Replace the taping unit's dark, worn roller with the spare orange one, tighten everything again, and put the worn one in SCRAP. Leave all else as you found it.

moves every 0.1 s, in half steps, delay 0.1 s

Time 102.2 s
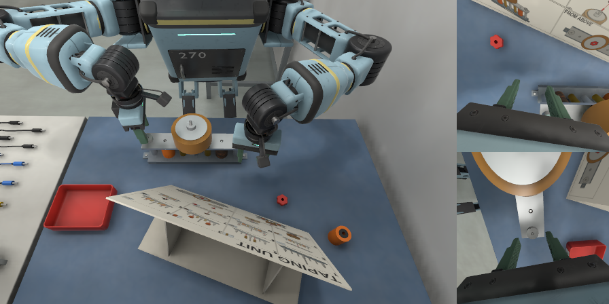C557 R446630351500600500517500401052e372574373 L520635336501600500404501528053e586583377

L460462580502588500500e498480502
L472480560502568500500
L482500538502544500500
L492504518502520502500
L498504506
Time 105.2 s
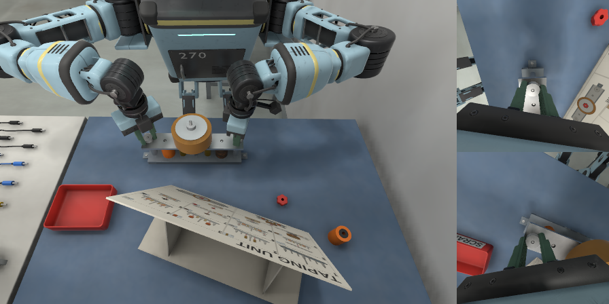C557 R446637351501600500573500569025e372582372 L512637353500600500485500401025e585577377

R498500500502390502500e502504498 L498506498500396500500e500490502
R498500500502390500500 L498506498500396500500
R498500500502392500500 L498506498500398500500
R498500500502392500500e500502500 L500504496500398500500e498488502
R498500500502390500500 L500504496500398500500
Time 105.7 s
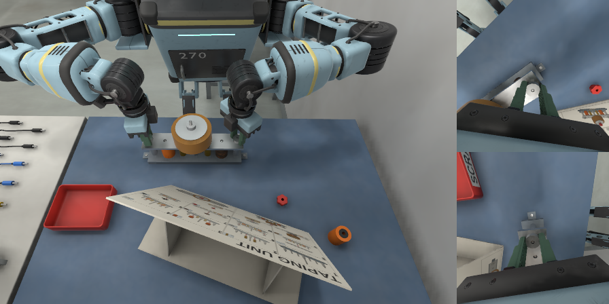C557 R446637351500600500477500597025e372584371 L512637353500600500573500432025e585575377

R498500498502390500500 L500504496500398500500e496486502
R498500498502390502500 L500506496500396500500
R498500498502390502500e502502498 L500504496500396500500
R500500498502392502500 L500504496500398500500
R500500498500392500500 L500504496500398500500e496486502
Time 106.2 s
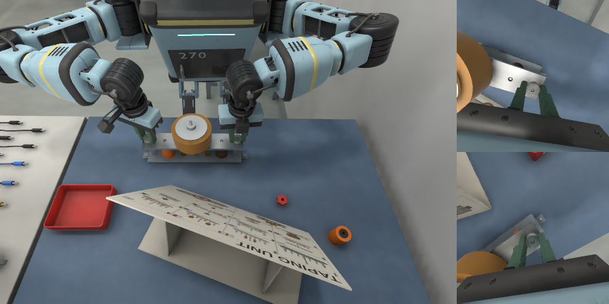C557 R446637351500600500404500528025e372586371 L511637353500600500597500523025e584571378

R500500498500390500500 L502504496500396500500
R500500498500390500500 L502504496500396500500e494480504
R500500498500390500500 L502504496500398500500
R500500498502390500500e500498500 L502504496500398500500
R500500498502398500500 L502504498500404500500
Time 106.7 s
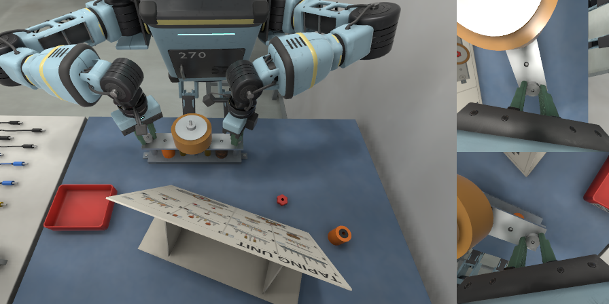C557 R446637351500600500428500431025e372588371 L511637353500600500535500593025e583566379

R500500498500438500500 L502504498500440500500
R500500498500478500500
L502504498500496500500
hold
hold
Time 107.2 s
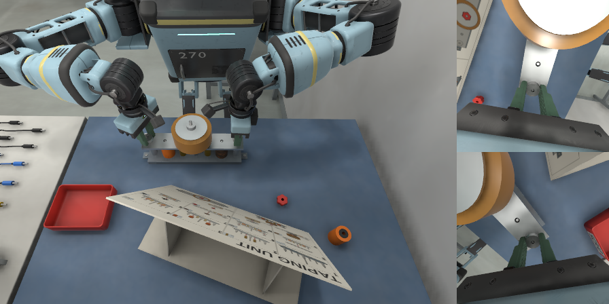C557 R446637351500600500460500408025e372588371 L511637353500600500499500600025e582564380

R500500498500502500515 L502504498500500500515
hold
L502504498
hold
R500500502500508500500 L500500502500508500500
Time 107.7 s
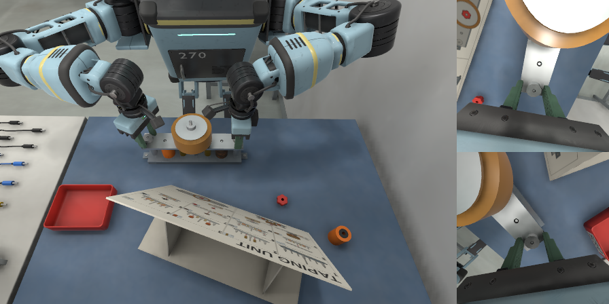C557 R446637351500600500459500409040e372588371 L512638352500600500499500600040e582565379

R500500502500546500500 L500500502500548500500e500502500
R500500500500588500500 L500500500500590500500
R500500500500606500500e502492500 L500498500500606500500
R502500500500610500500 L500500500500610500500
R500500500500610502500 L500500500500612500500e502514496
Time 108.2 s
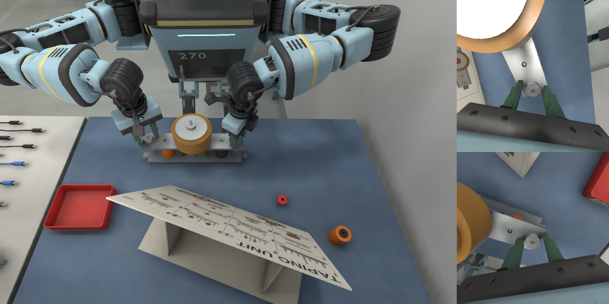C557 R446637351500600500412500453040e372587371 L512638352500600500561500579040e583567379

R500502500500610502500 L500500500500610500500
R500500500498610500500e498490502 L500500500500610500500
R500500500498610500500 L500502500500610500500
R500500500500610500500 L500500498500610500500e504512498
R500500500500610500500 L500500500500610500500
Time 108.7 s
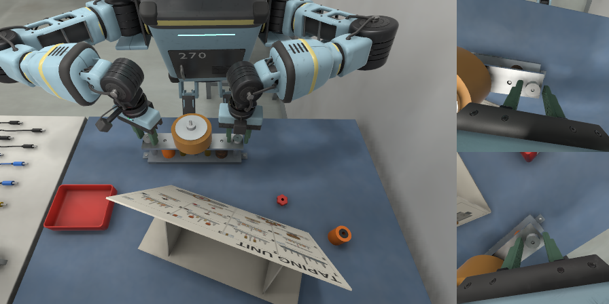C557 R446637351500600500416500554040e372585371 L512638352500600500599500485040e584572378

R500500500500610500500e498490502 L500500500500610500500
R500500500500610500500 L500502500500610500500
R500500500500612500500 L500500500500610500500e500510498
R500500500500610500500 L500500500500610500500
R500500500500610500500e504488500 L500500500500610500500
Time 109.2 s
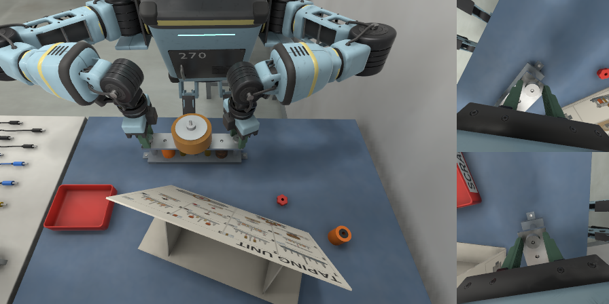C557 R446637351500600500506500600040e372584371 L512638352500600500535500406040e585576377

R500498500498610500500 L500500500500610500500
R500500500498610502500 L500500500498610500500e504506500
R500500500500610500500 L500500500500610500500
R500500500500610500500 L500500500500610500500
R500502500500610500500e500494500 L500502500500610500500e500512498
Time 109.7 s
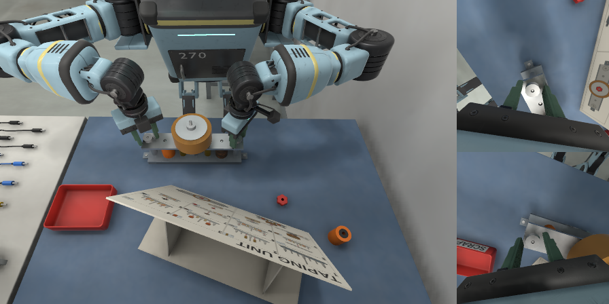C557 R446637351500600500590500544040e372582371 L512638352500600500436500423040e585579377

R500500500500610500500 L500500500500610500500
R500500500500610500500e500488502 L500500500500610500500e502504500
R500500500498610500500 L500500500500610500500
R500498500498610500500 L500500500500610500500
R500500500500610500500e500492502 L500500500500610500500e502506500
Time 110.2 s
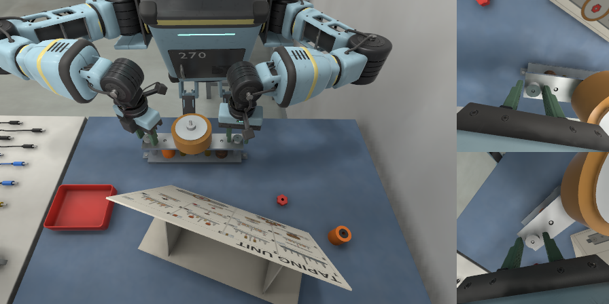C557 R446637351500600500582500443040e372579372 L512638352500600500402500518040e585582377

R500500500500602500460 L500500500500602500460
R500500500500564500500 L500500500500564500500
R500500500500522500500
hold
R500500500500492500500 L502500498500492500500
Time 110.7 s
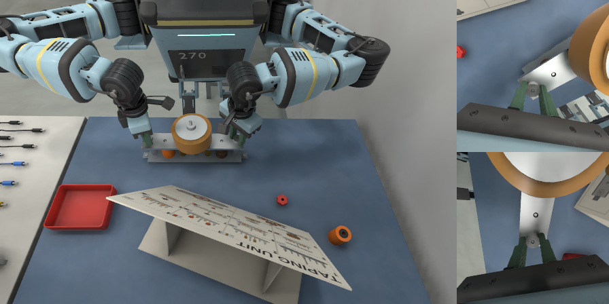C557 R446637351500600500536500407025e372578372 L511638353500600500429500571025e585584376

R500500500500452500500 L502500498500452500500
R500500500500410500500e498502500 L502500498500410500500e502490502
R500500500500394500500 L502500498500390500500
R500500500500390500500 L502500498500386500500
R500500500502388500500e498506500 L502500498500386500500e500488502
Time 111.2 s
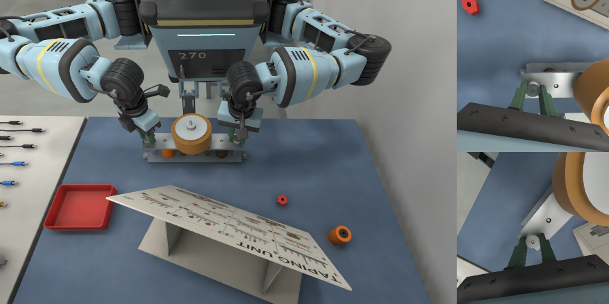C557 R446637351500600500586500449025e372579372 L511638353500600500401500512025e585582376

R500500500502390500500 L502500498500386500500
R500500500502390500500 L502500498500386500500
R500500500502388500500e500506500 L502500498500386500500e500484502
R500500500502388500500 L502500498500386500500
R500500500502390500500 L500500498500386500500
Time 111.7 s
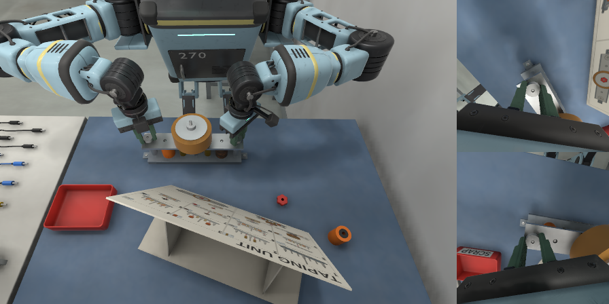C557 R446637351500600500586500551025e372581372 L512638353500600500442500419025e585579377

R498500500502390500500e502506498 L500500498500386498500e500488500
R498500500502390500500 L500500498500388500500
R498500500502388500500 L500500498500386500500e498486502
R498500500502388500500 L502500498500386500500
R498500500502390500500e502504498 L500500498500386500500e498484502
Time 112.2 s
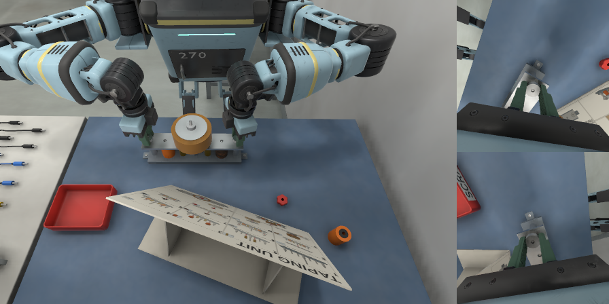C557 R446637351500600500498500600025e372583371 L512638353500600500543500410025e585577377

R498500500502390500500 L500500498500386500500
R498500498500390500500 L500500498500386500500e494482502
R498500498500390502500 L500500498500388500500
R500500498502388502500e500500498 L500500498500388500500
R500500498502388502500 L500500498500388500500e498482504
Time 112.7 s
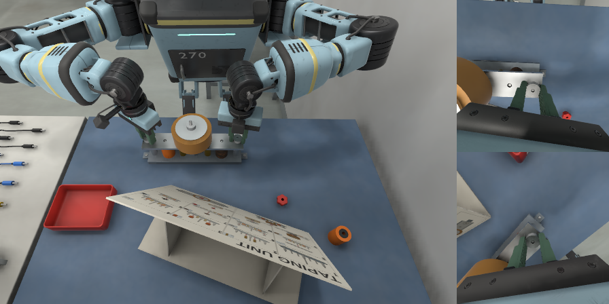C557 R446637351501600500412501547025e372586371 L512638353500600500600500494025e584572378

R500500498500390500500 L500500498500388500500
R500500498500390500500 L500500498500388500500e496480504
R500500498500388500500 L500500498500388500500
R500500498500388500500 L500500498500388500500e494480504
R500500498500390500500 L500500498500390500500
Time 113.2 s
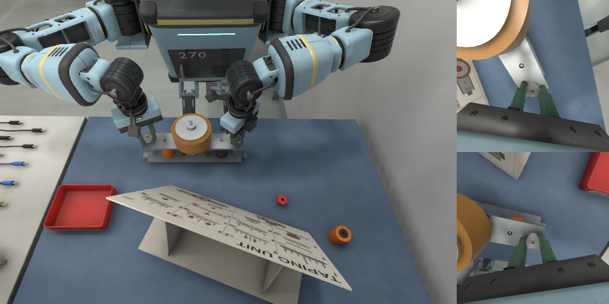C557 R446637351500600500416500445025e372587371 L512638353500600500553500585025e583568379

R500500498502398500500e502502498 L500500498500398500500e492480504
R500500498500436500500 L500500498500436500500
R500502498500478500500 L500500498500478500500
hold
hold
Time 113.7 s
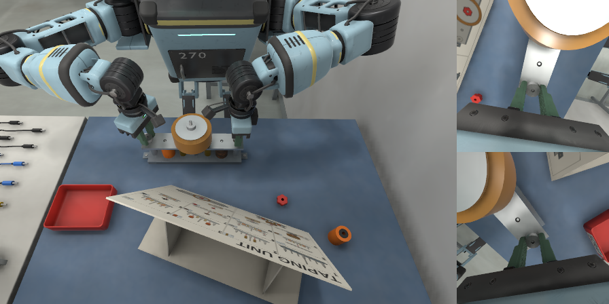C557 R446637351500600500462500408025e372588371 L512638353501600500495500600025e582564380

R500502500500500500515 L500500498500500500515
hold
hold
hold
R500498500500526500500 L500500502500526500500
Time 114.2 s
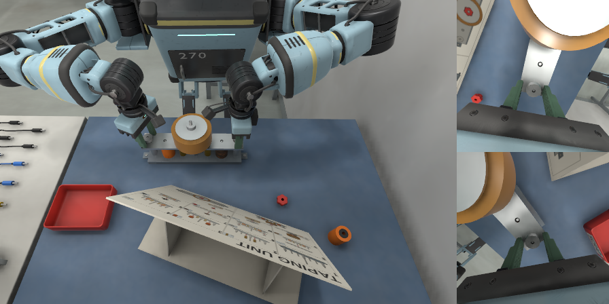C557 R446637351500600500462500408040e372588371 L512638352500600500495500600040e581564380

R500498500500570500500 L500500500500570500500
R502500500500600500500e502492500 L502500500500600500500e510518498
R500502500500610500500 L500500500500608500500
R500500500498610500500 L500500500500610500500e504518496
R500500500500610502500 L500502500502610500500
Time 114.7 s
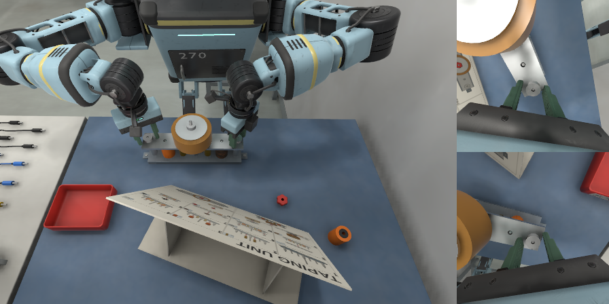C557 R446637351500600500408500461040e372587371 L512638352500600500566500575040e583568379

R500500500500610500500e502490500 L500500500500610500500e506514498
R500500498500610500500 L500500500500610500500
R500498500500610500500 L500500500500612500500
R500500500500610500500e500492500 L500502500500610500500e502516496
R500500500498610500500 L500500500500610500500
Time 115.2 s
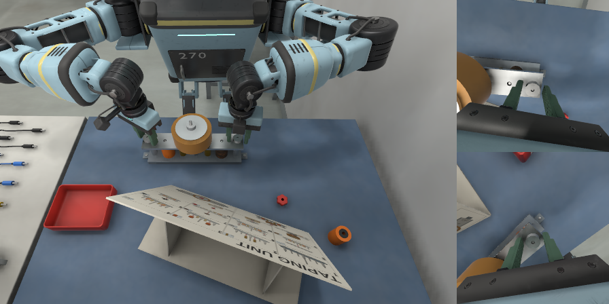C557 R446637351500600500420500561040e372586371 L512638352500600500598500479040e584573378

R500500500500610502500 L500500500500610500500e500508498
R500500500500610500500 L500500500500610500500
R500500500500610500500e498490502 L500500500500610500500
R500500500500610500500 L500500500500610500500
R500500500500610500500 L500500500500610500500e500510498
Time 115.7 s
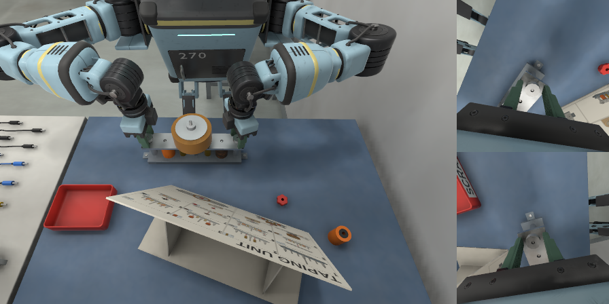C557 R446637351500600500514500599040e372583371 L512638352500600500530500404040e585576377

R500500500500612500500 L500500500500610500500
R500500500500612500500 L500500500500610500500
R500502500500610500500e502490500 L500502500500610500500e500510498
R500500500500610502500 L500500500498610500500
R500498500498610500500 L500500500498610500500
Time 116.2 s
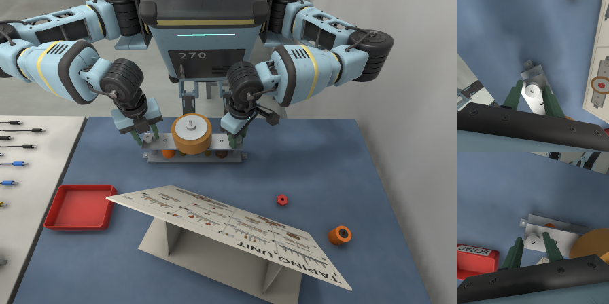C557 R446637351500600500593500536040e372582372 L512638352500600500431500427040e585580377

R500500500498610500500e500492502 L500500500500610500500e498508498
R500500500500610500500 L500500500500610500500
R500500500500610500500 L500500500500610500500e502506500
R500500500500610500500 L500500500500610500500
R500500500498610500500e500490502 L500500500500610500500
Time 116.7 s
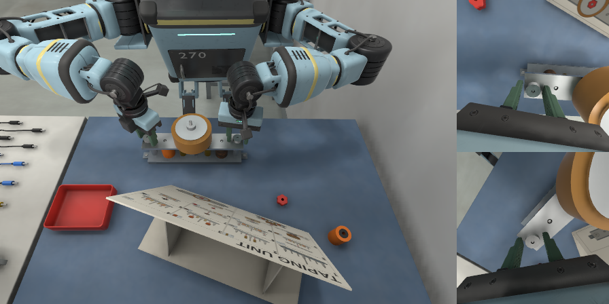C557 R446637351500600500577500437040e372580372 L512638352500600500403500524040e585582377

R500500500500584500460 L500500500500586500460
R500498500500540500500 L500500500500540500500
R500500500 L500500500500510500500
hold
hold
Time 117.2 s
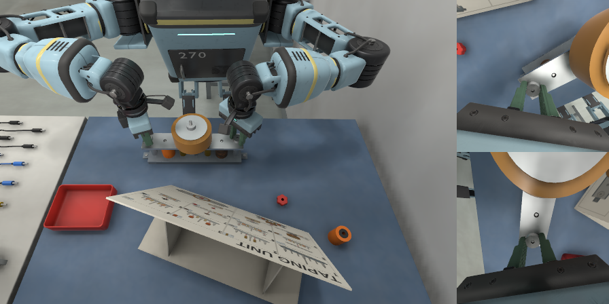C557 R446637351500600500538500408025e372578372 L511638353500600500426500568025e585584376

hold
R500500500500474500500 L502500498500474500500
R500500500500430500500e498502500 L502500498500428500500e502488502
R500500500500400500500 L502500498500398500500
R500500500500390500500 L502500498500390500500
R500500500502390500500e496506500 L502500498500388500500e500486502
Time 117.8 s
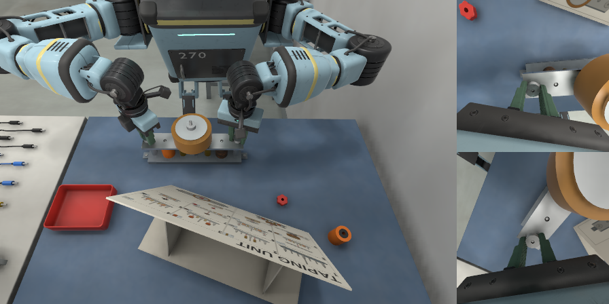C557 R446637351500600500582500442025e372579372 L511638352500600500402500518025e585583376

R500500500502390500500 L502500498500388500500
R500500500502390500500 L502500498500388500500
R500500500502390500500e498504500 L500500498500386500500e496488500
R500500500502390500500 L500500498500388500500
R500500500502390500500 L500500498500388500500
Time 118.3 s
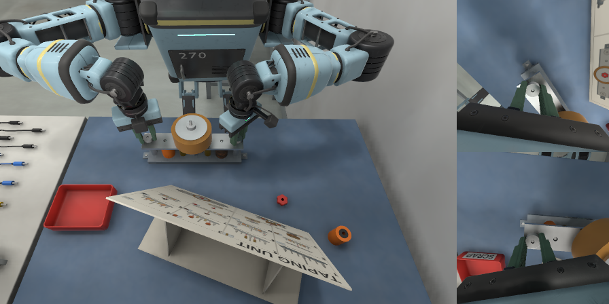C557 R446637351500600499590500543025e372581372 L512638353500600500436500423025e585580377

R498500500502390500500e500506498 L500500498500388500500e498484500
R498500500502388500500 L500500498500388500500
R498500500502388502500 L500500498500386500500
R498500500502390502500e502504498 L500500498500386500500e498488502
R498500500502390500500 L500500498500388500500
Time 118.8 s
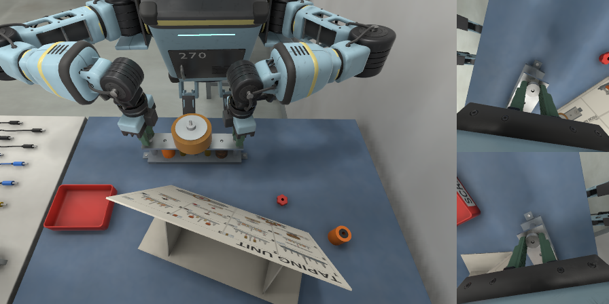C557 R446637351500600500507500600025e372584371 L512638353500600500536500407025e585577377

R498500500502390500500 L500500498500388500500e496484502
R498500498502390500500 L500500498500388500500
R498500498502390500500e502502498 L500500498500388500500e500482504
R498500498500390502500 L500500498500388500500
R498500498500390502500 L500500498500388500500e498482504
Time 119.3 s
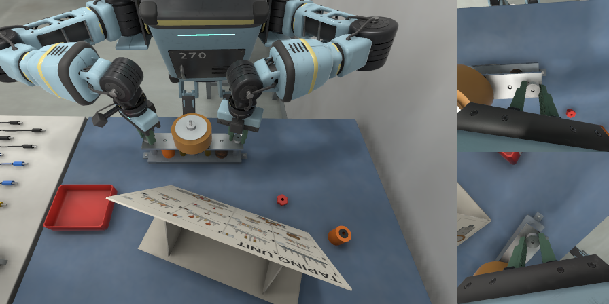C557 R446637351501600500417500555025e372585371 L512638353500600500599500485025e584573378

R500500498500388500500 L500500498500388500500
R500500498500388500500e502502498 L500500498500388500500e498482504
R500500498500390500500 L500500498500388500500
R500500498500390500500 L500500498500388500500e496482504
R500500498500390500500 L500500498500388500500
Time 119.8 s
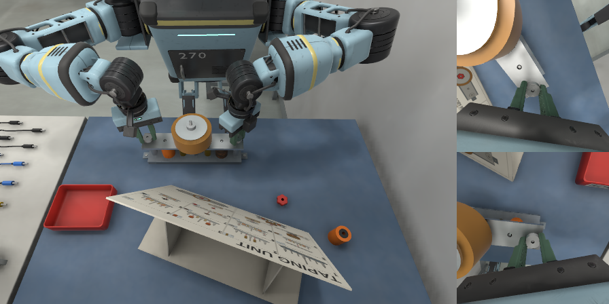C557 R446637351500600500411500454025e372587371 L511637353500600500561500579025e583568379

R500500498500390500500e502502498 L500500498500388500500e496476506
R500500498500414500500 L502500498500414500500
R500500498500460500500 L502500498500460500500
hold
hold
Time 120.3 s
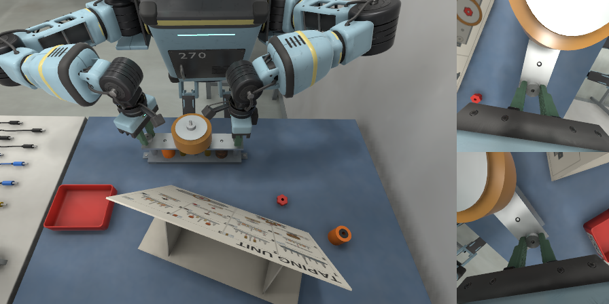C557 R446637351501600500462500407025e372588371 L511637353500600500495500600025e582564380

R500500498500500502515 L502500498500500500515
hold
R500500498500500500500
L500500500
R500500502500508500500 L498500500500510500500
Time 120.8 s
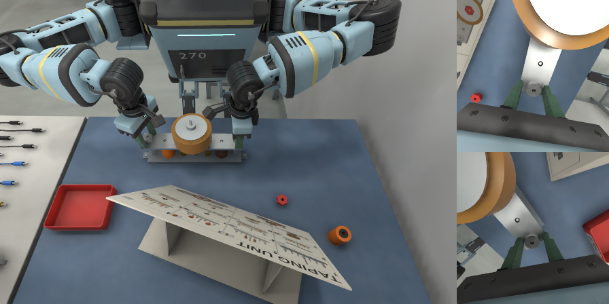C557 R446637351500600500462500407040e372588371 L512638352500600500494500600040e582564380

R502500502500548500500 L500500500500550500500
R502500500500592500500e500494500 L500500500500592500500e508514498
R500500500500610500500 L500500500500610500500
R500500500500614500500 L500500500500612500500
R498502500500614500500e500492500 L500502500500614500500e506516496
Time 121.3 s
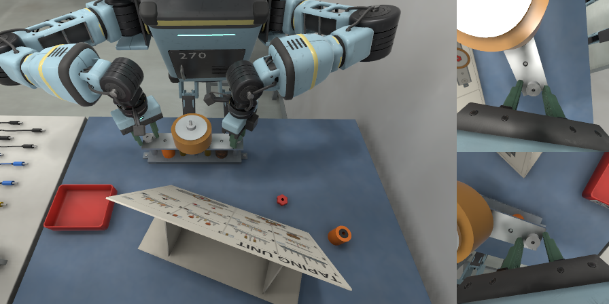C557 R446636351500600500412500452040e372587371 L512637352500600500560500580040e583567379

R500500500498614502500 L500500500500614500500
R500498500498614502500 L500500502500614500500
R500500500500614500500e500492502 L500500500500614500500e504516498
R500500500500614500500 L500500500500614500500
R500500500500614500500 L500500500500614500500e502512498
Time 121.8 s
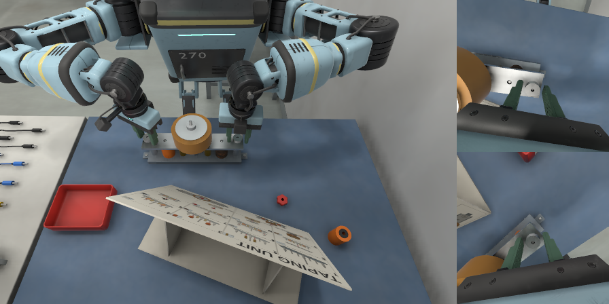C557 R446637351500600500417500556040e372585371 L512637352500600500599500484040e584572378

R500500500500614500500 L500502500500614500500
R500500500498614500500e498492502 L500500500500614500500
R500500500498612500500 L500500500500612500500
R500500500500612500500e500490502 L500500500500612500500e498508500
R500500500500614500500 L500500500500614500500
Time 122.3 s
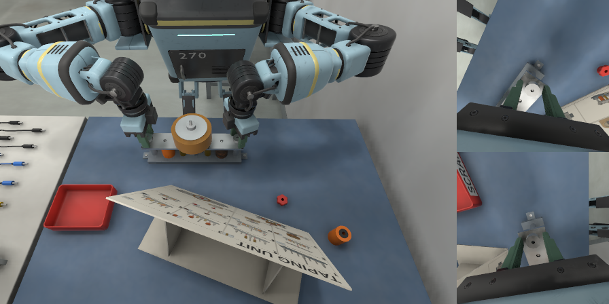C557 R446637351500600500511500599040e372584371 L512638352500600500532500405040e585577377

R500500500500614500500 L500500500500614500500
R500502500500614500500e500490502 L500502500500614500500e498512496
R500500500500606500460 L500500500498606500460
R500498500500566500500 L500498500498566500500
L500500500500522500500
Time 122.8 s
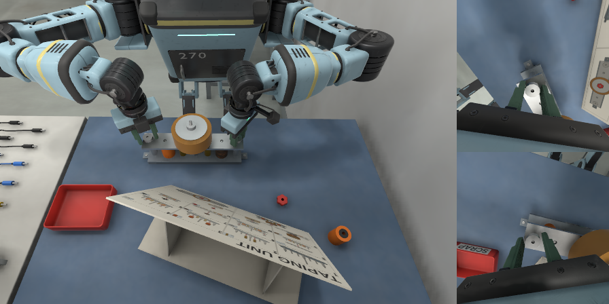C557 R446637351500600500591500542029e372581372 L512638352500600500436500423026e585580377

hold
R500500500500492500500 L500500500500492500500
R500500500500456500500 L500500500500452500500e496490500
R500500500500416500500 L500500500500408500500
R500500500500400500500e498502500 L500500498500388500500
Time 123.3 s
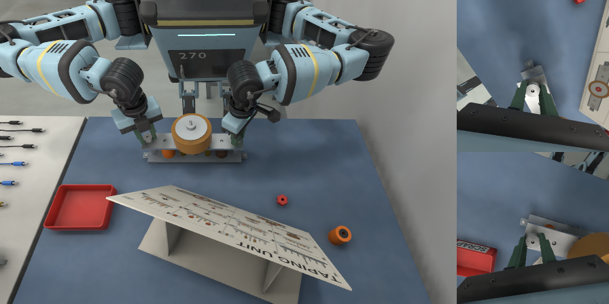C557 R446637351500600500581500559025e372582371 L512638352500600500454500411025e585579377

R500500500500396500500 L500500498500386500500
R500500500500396500500 L500500498500386500500e498486502
R500500500502396500500 L500500498500386500500
R500500500502396500500 L500500498500386500500e496484502
R500500500502396500500 L500500498500386500500
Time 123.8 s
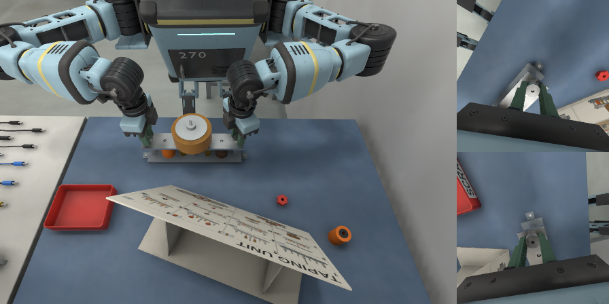C557 R446636351500600500494500600025e372583371 L512637353500600500558500418025e585576377

R500500500502396500500e500502500 L500500496500386500500e496486502
R500500500502396500500 L500500496500386500500
R500500500502396500500 L500500496500384500500e498482504
R500500500502396500500e498504500 L500500496500384500500
R500500500502396500500 L500500496500386500500
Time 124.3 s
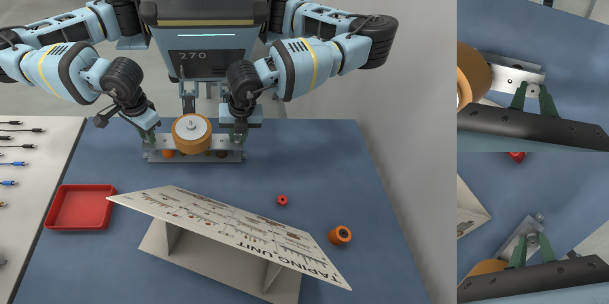C557 R446636351501600500413501550025e372585371 L512637353500600500599500514025e584572378

R500500498502396502500 L502500496500386500500
R500500498500396500500e502504498 L502500498500386500500e496482504
R500500500500396500500 L502500498500386500500
R500500500500396500500 L502500498500386500500e494476506
R500500498500404500500 L502500498500394498500
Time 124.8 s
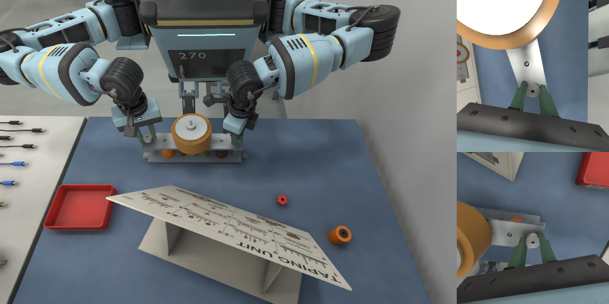C557 R446636351500600500411500454025e372587371 L511637353500600501533500594025e583567379

R500496500500440500500 L502496498500434498500
R500494500 L502492498498476500500
R500494500 L502494498498496500500
R500498500500500500500
hold
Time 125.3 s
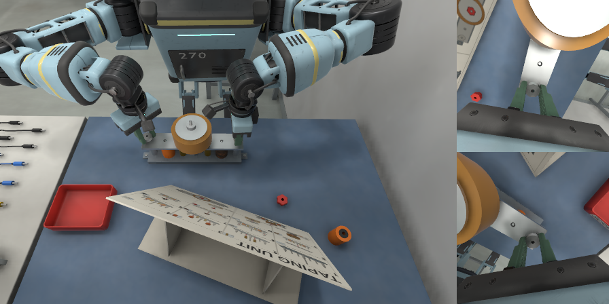C557 R446635351500600500434500425025e372587371 L512637352500600500493500600025e582564380

hold
R502490498 L500488500
R498480498500504500500 L504480500500506500500
R486472496500524500500e488482510 L522482500500532500500
R470472492500550500500e480480518 L540492498500560500500
R458492488500572500500e468494526 L552504500500582500500
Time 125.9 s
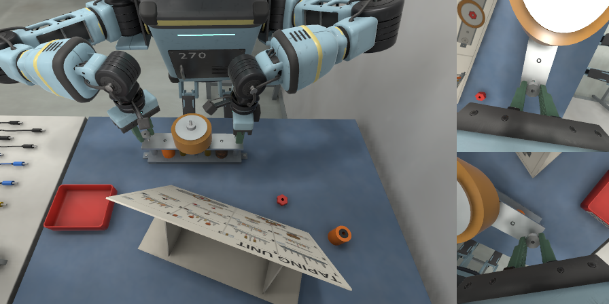C557 R445632351500600500428500430025e371585372 L514633352500600500503500600025e584563381

R448514486500586500500e464508530 L560512500500594500500
R444528484500590500500e464510532 L562514500500596500500
R444536484500592502500 L562520502500596498500
R444542484500594502500 L562532500500596498500e544530526
R446548486498590500500 L560544500500594500500e540532526
